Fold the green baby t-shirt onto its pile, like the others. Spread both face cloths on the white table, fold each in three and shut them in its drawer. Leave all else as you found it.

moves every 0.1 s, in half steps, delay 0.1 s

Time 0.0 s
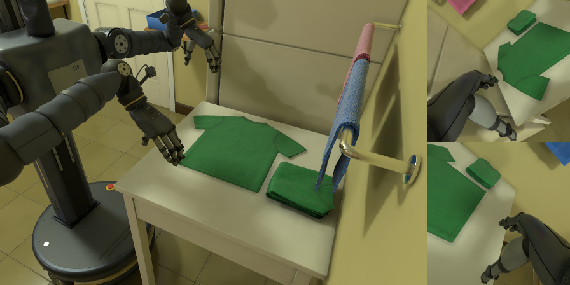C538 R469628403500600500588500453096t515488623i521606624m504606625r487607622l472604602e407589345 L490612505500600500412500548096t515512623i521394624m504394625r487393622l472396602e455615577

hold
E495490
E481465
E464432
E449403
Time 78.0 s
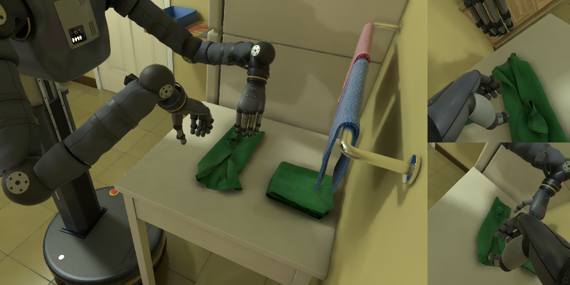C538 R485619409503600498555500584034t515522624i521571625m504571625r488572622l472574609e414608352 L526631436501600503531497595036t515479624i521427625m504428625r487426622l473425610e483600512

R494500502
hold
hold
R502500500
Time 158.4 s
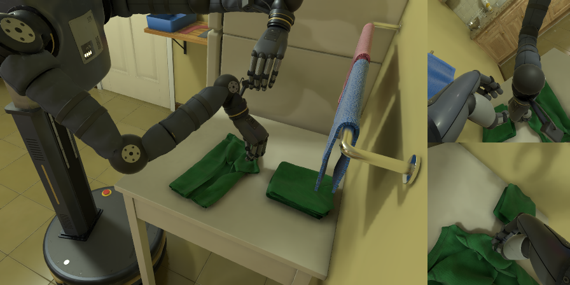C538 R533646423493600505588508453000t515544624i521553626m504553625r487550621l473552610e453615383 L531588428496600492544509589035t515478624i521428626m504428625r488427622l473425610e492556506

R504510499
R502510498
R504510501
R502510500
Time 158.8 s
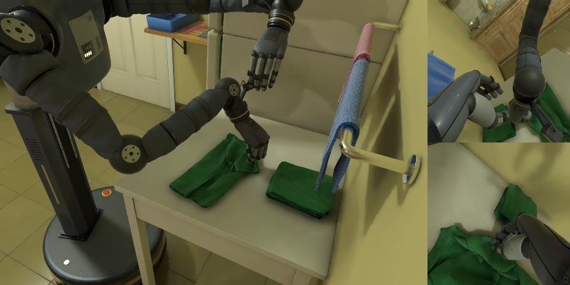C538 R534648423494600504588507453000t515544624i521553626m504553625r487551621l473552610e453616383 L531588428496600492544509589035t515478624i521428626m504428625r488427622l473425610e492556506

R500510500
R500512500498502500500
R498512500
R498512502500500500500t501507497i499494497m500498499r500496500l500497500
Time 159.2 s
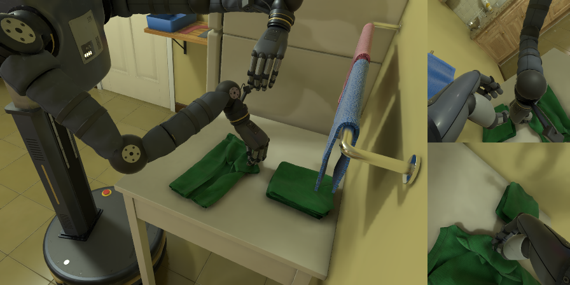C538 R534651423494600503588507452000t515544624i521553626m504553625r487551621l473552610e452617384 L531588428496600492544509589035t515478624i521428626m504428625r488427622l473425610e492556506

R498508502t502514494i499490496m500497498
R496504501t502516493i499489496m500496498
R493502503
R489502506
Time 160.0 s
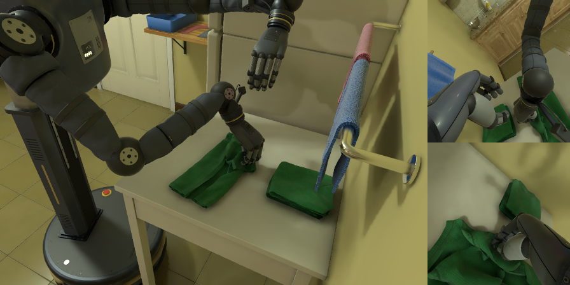C538 R530652425494600503588507453000t514546623i522553626m504552624r487547621l473549610e451618384 L531588428496600492544509589035t515478624i521428626m504428625r488427622l473425610e492556506

R480500511
R482500509
R482500511
R480500511
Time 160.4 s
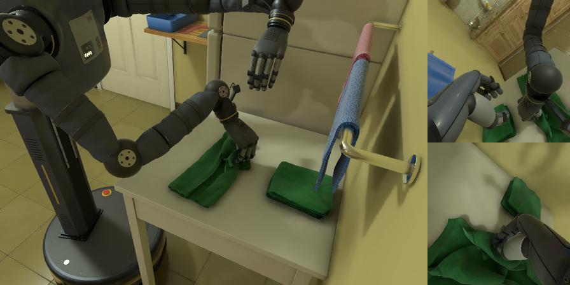C538 R526652428494600503588507452000t514546623i522553626m504552624r487547621l473549610e449620384 L531588428496600492544509589035t515478624i521428626m504428625r488427622l473425610e492556506

R480498513
R480498511
R482500511
R484500510
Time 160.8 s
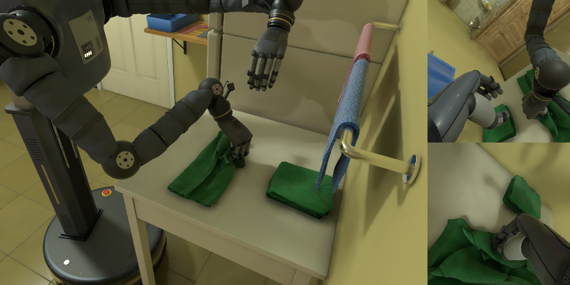C538 R521652430494600503588507452000t514546623i522553626m504552624r487547621l473549610e447622385 L531588428496600492544509589035t515478624i521428626m504428625r488427622l473425610e492556506

R487500508
R489498506i499490496r500501500
R491494505t502507497i499494497m500499500r500503501l499502500
R493490503t501496500i499502499m500503500r500508501l499506500
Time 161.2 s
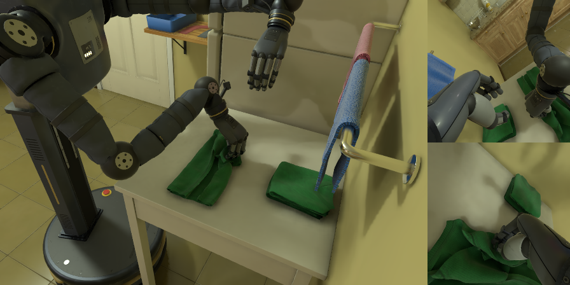C538 R519651432494600503588507453000t514546623i522553626m504552624r487548621l473550610e446623385 L531588428496600492544509589035t515478624i521428626m504428625r488427622l473425610e492556506

R494486501t501491501i500506500m500505501r500510500l500507500e505494495
R494480501t501491501i500504500m500506501l500509500
R496478499i500503500m500504501r500505500l501505500
R496478499t500496501i499502500m500503501r500503500l500505500
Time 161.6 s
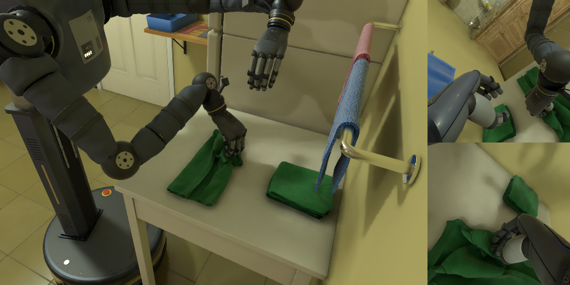C538 R517647432494600503588507453005t515537624i521557626m504558625r487557621l472559610e447622384 L531588428496600492544509589035t515478624i521428626m504428625r488427622l473425610e492556506

R496476497m500501500
R496478497t500498500m500501500r500502500
R498480498i500501500
R498482498m500501500
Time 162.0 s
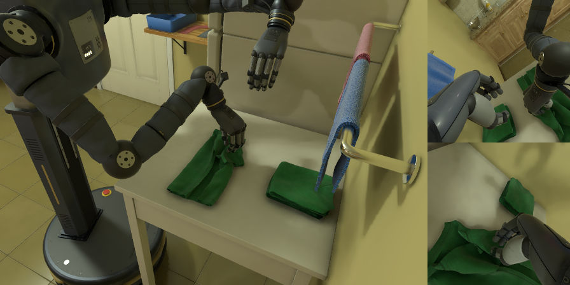C538 R517643432494600503588507452009t515535624i521559626m504559626r487560622l472561610e448621384 L531588428496600492544509589035t515478624i521428626m504428625r488427622l473425610e492556506

hold
hold
hold
R498498498500492500500t500499500i500501500m500501500r500501500l500501500e500494484
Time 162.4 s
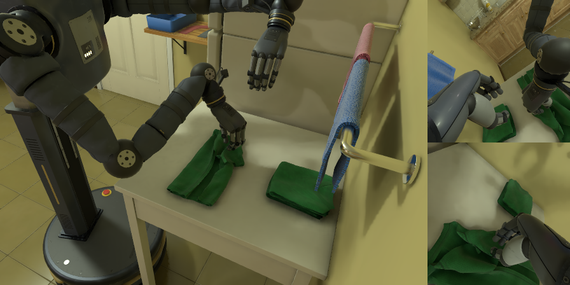C538 R517641431494600503588507453010t515534624i521560626m504560626r487560622l472562610e449620384 L531588428496600492544509589035t515478624i521428626m504428625r488427622l473425610e492556506

R497498493500486498500t500498500i500502500m500502500r500502500l500502500e501490470
R495498491500482498500
R496498489500478500500t500498500i500502500m500502500r500502500l500503500
R496496489500476500500t500498500
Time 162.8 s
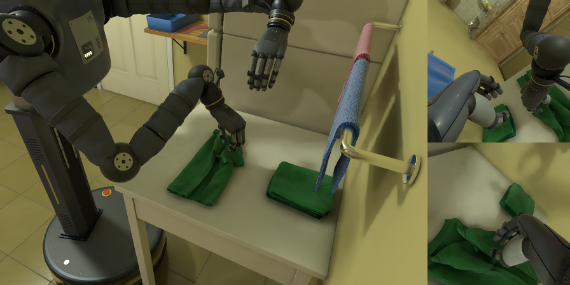C538 R516641430494600502593506465014t515532624i521562626m504562626r487562622l473564610e448619378 L531588428496600492544509589035t515478624i521428626m504428625r488427622l473425610e492556506

R496496489500474498500t500497500i500502500m500502500r500502500l500503500
R494496487500472498500m500502500r500502500
R492496487502470498500t500497500i500503500m500503500r500503500l500502500
R492496487502468498500
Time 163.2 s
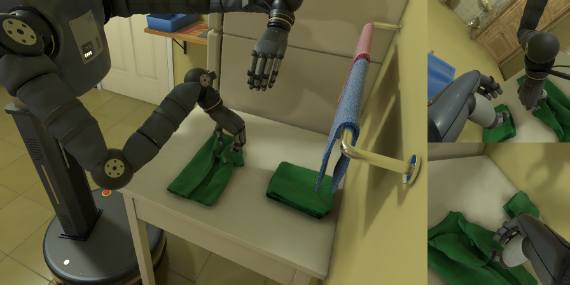C538 R515640427495600501599505485019t515529624i521564626m504564626r487564622l473567610e445618370 L531588428496600492544509589035t515478624i521428626m504428625r488427622l473425610e492556506

R494496485500468498500t500497500i500503500m500503500r500503500l500503500
R495496483500466498500
R493496483500464498500t500497500i500503500m500503500r500503500l500504500
R492494485500464498500
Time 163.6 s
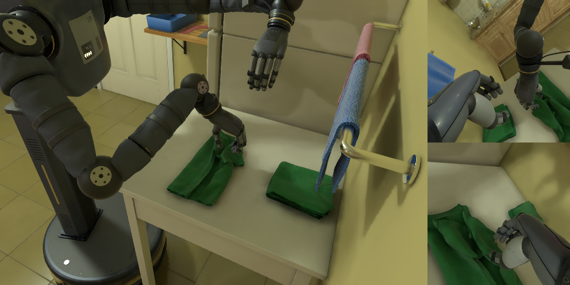C538 R514639424496600501600504508025t515527624i521566626m504567626r487567622l473569610e442616364 L531588428496600492544509589035t515478624i521428626m504428625r488427622l473425610e492556506

R492494485500466498500t500497500i500503500m500503500r500503500l500503500
R493496483502466498500
R493496483502464498500t500497500i500503500m500503500r500503500l500503500
R493496483500466498500e489476466
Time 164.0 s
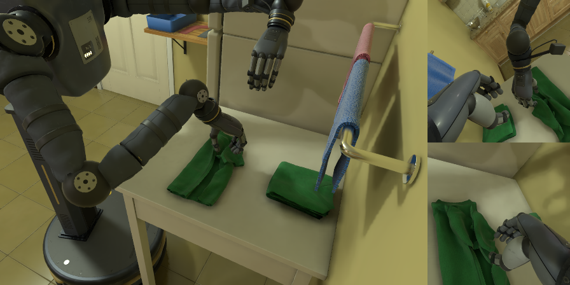C538 R512638420498600500593502538031t515524624i521570626m504570626r487571622l473573610e438613354 L531588428496600492544509589035t515478624i521428626m504428625r488427622l473425610e492556506

R494494485500468498500t500497500i500503500m500503500r500503500l500503500
R494496485500468500500
R494496485500468500500t500497500i500503500m500503500r500503500l500502500
R494496487500472498500
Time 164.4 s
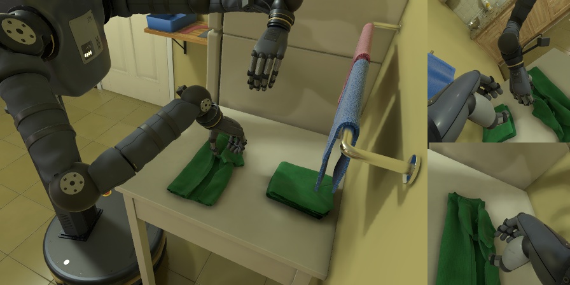C538 R510637416498600500580501559037t514521624i521573626m504573626r487574622l473576610e436608349 L531588428496600492544509589035t515478624i521428626m504428625r488427622l473425610e492556506

R494496489500474498500t501497500i500502500m500502500r500502500l500502500
R494498489500476500500
R496498489500478500500i500502500m500502500r500502500l500502500
R497496491502480498500
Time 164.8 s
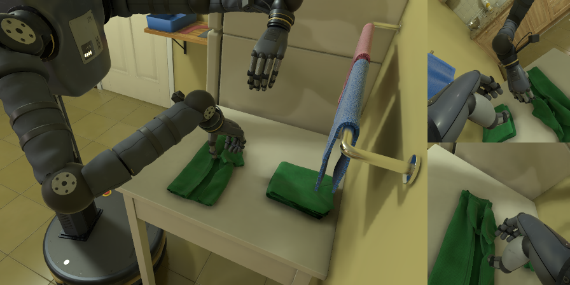C538 R509637414499600499570501572041t515518624i521575626m504575626r487576622l473578610e435606346 L530588428496600492544509589035t515478624i521428626m504428625r488427622l473425610e492556506

R497496493502484498500
R497498495500490500500
hold
R500500500
